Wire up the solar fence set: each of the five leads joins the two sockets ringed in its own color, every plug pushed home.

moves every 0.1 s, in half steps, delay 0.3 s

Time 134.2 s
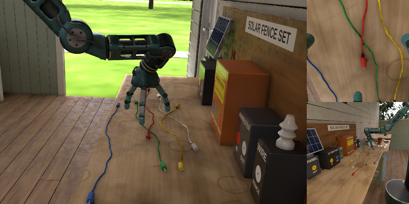C518 R499595514504600502580498440148t500416653i573542653m427542653e447530486

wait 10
R498500506506502500500t500506500i495497500m505497500
R494498511515504501500t500512500i490494500m510494500
R491496516523504499500t500511500i490494500m510494500
R491492520530506499500t500509500i491495500m509495500
R488490523534508500500t500506500i491495500m509495500
R484488529536510499500t500505500i491495500m509495500
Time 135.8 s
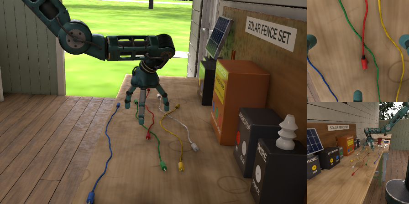C518 R498595515504600507579502439140t500422653i568539653m432539653e446531485

R481486532536510499500t500505500i491495500m509495500
R478484535537510502500t500507500i491495500m509495500
R475482538537512502500t500508500i491495500m509495500
R470480541535516503500t500508500i490494500m510494500
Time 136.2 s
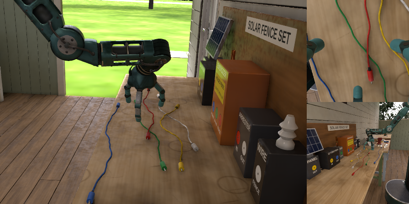C518 R495593521505595530575516436115t500432653i556532653m444532653e441535481

R465476548534518507500t500508500i490494500m510494500
R459472554533520509500t500508500i490494495m510494495
R452470562528522511500t500508500i490494490m510494490
R446466569522526516500t500508500i490494486m510494486
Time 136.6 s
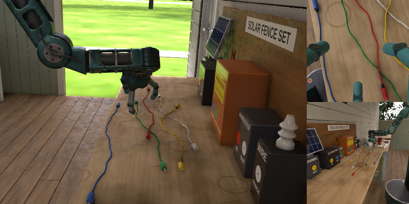C518 R490589530508585553569533436093t500441653i546526653m454526653e433540478

R442464574517528520500t500511494i490494488m510494488
R438464572511528523500t500512490i491495493m509495493
R437464570508526526500t500512487i491495497m509495497
R437464570506526527500t500512489i495497499m505497499
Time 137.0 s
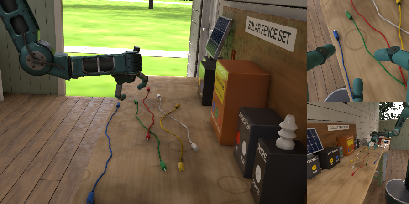C518 R481582543511573567555552434065t500451653i532518644m468518644e419546478

R438466566502526526500t500510493i496498500m504498500
R438470562500526527500t500507497
R439476558498526527500t500505499
R441482550494522523500t500502501
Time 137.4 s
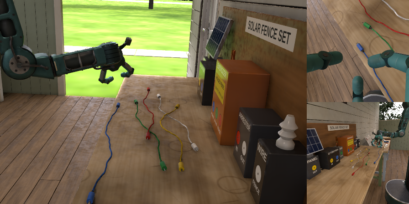C518 R468574558512572569530563429039t500467640i522513637m478513637e406549478

R451486541495518522500t500500499i491495494m509495494
R460492533494516519500t500502500i500500499m500500499
R469496525496512513500
R477498518497508510500
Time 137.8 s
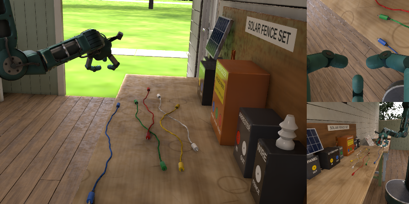C518 R455569571510576565505565424032t500474637i520512637m480512637e400549478

R489498509t500501500i502501502m498501502
hold
R500500500
hold
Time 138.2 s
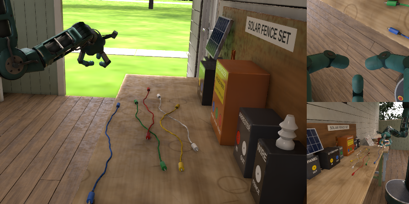C518 R448568576508579561491562422029t500476637i519511635m481511635e399549479

B501500499
B510500494
B525500484
B540499473
R514504502 B547499468
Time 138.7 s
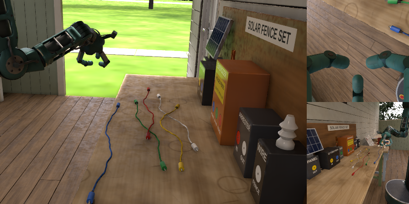C518 R447567577508579561490562422030t500477637i520511637m480511637e399549479

B545499471
B533499479
B517500488
B511500488
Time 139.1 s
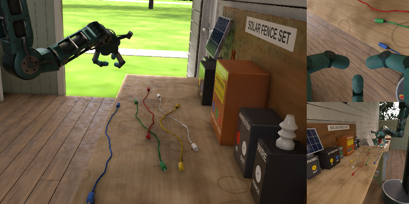C518 R467567575512579560485562423030t500477637i520511637m480511637e414549481

B519499475
B533498457
R518506501 B542498448
R526510500 B543498449
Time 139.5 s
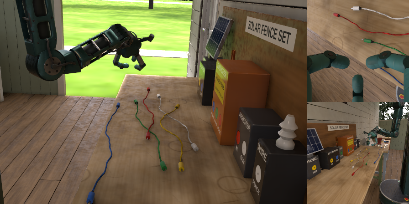C518 R484568573514579560481561423030t500477637i520511637m480511637e424549482

B535499458
B520499476
hold
R474492503
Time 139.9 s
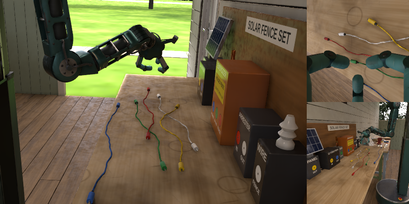C518 R513568562523579557471561427030t500477637i520511637m480511637e441549479

hold
hold
hold
hold
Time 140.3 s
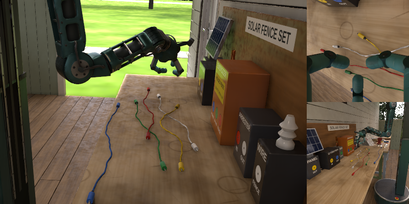C518 R520567557525579556468562428030t500477637i520511637m480511637e446549478

R500498498
hold
hold
hold
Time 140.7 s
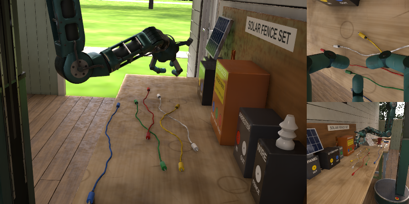C518 R521568557525579556468561428030t500477637i520511637m480511637e446549478

R504504500
R504514500e500512500
R500528500e500528500
R498540500e500540500
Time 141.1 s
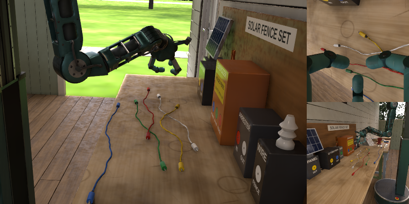C518 R520567557525579556468562428030t500477637i520511637m480511637e446549478

R498548500e500544500
R500548500e500544500
R502538500e502542500
R502520500e502528502
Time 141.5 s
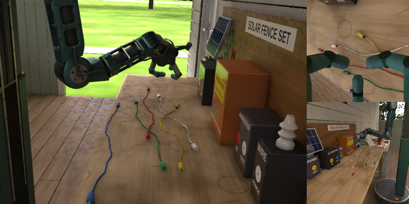C518 R520573557525579556468562428030t500477637i520511637m480511637e446554478

hold
hold
hold
hold
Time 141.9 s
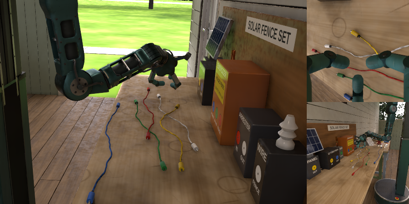C518 R520581557525579556468561428030t500477637i520511637m480511637e446563478

R506514508
R512528520
R515542532
R519550538
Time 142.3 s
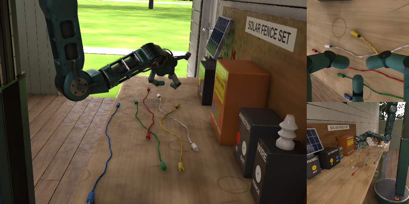C518 R520581557525579556468562428030t500477637i520511637m480511637e446562478

R519556538
R517550534
R511542526
R508528518
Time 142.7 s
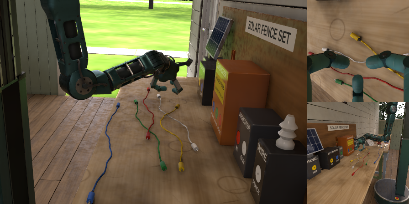C518 R523589563525579556468561428030t500477637i520511637m480511637e449562481

R504516510
hold
hold
hold
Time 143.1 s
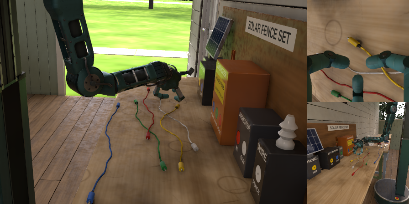C518 R526598569525579556468561428030t500477637i520511637m480511637e453561484

R504508508500498500500
R510520516500496500500
R513528526500492500500
R517532530500490500500
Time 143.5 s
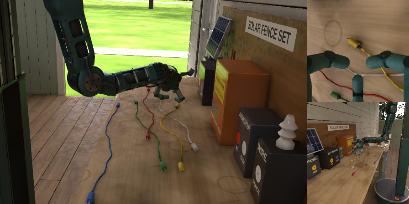C518 R526598570525579556468562428030t500477637i520511637m480511637e453561485

R519534532500492500500
R517534530500494500500
R513530526500496500500
R510524520
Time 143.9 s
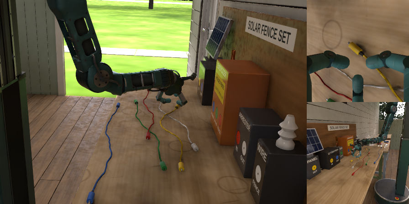C518 R529605576522579558472561426030t500477637i520511637m480511637e459559489

R506516514
R504512510t500503500i497498500m503498500
R502510504t500506500i495497500m505497500
R500512500
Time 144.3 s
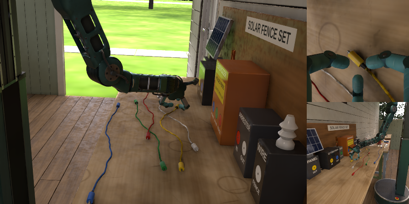C518 R532611581520579558474561426030t500477637i520511637m480511637e466555495

R500512500t500504500i495497500m505497500
R500510500t500504500i495497500m505497500
Rt500504500i495497500m505497500
Rt500504500i495497500m505497500
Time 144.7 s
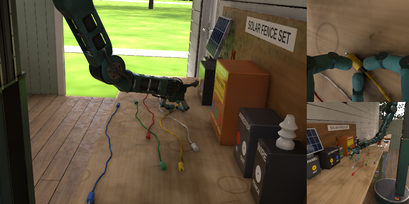C518 R532613582520579558474561426020t500482637i516509637m484509637e468554497

Rt500505500i495497500m505497500
Rt500500499i499499499m501499499
Rt500502498i496497496m505497496
Rm505497495
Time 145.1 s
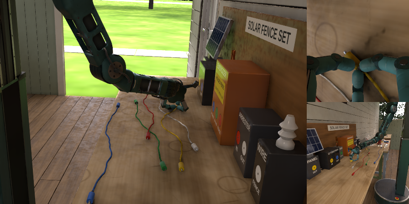C518 R532613582520579558474562426009t500486637i510506637m490506637e468554497

Rt500504499i494496496m506496496
Rt500504499i493496495m507496495
R500502500i492495494m508495494
R500498500i491495493m509495493
R500488500i490495492m510495492
